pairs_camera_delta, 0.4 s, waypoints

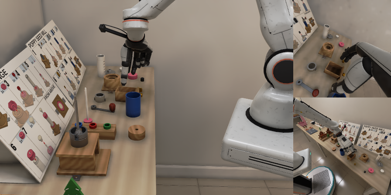R -78 -93 1233, -17 87 46, 17 -43 88, 98, tips 21 7 177, 33 125 178, 9 126 178, -14 57 93, -30 55 84. Base. Camera 606, 2 -89 -45

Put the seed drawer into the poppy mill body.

position x=+9 y=+21 z=+49 rotation rx=+0.6 ry=+0.2 rz=+0.4 thumb thumb_x=+0 thumb_y=+0 thumb_z=-1 index index_x=+0 index_y=+0 index_z=+0 middle middle_x=+0 middle_y=+0 middle_z=+0 little little_x=+0 little_y=+0 little_z=+0 | base forward=+0 left=+0 turn_left=+0.0
